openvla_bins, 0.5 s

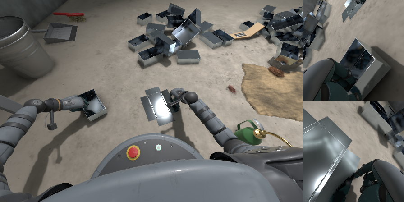R 153 -4 730, 10 45 89, -35 -82 46, 65, tips 15 -11 123, 15 95 126, 6 44 75, -10 40 66, -21 39 60. L -405 46 658, -13 29 95, -86 43 -25, 0, tips 16 -39 123, 23 -52 125, 5 -51 125, -12 -50 122, -28 -49 109. Head -10 60. Camera 644, 0 -50 -87

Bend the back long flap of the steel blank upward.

86 136 123 125 119 129 171 128 128 128 129 128 128 128 128 128 128 128 128 128 128 128 128 135 139 128 128 128 0 128 128 128 128 128 128 128 128 128 128 128 128 128 128 128 128 128
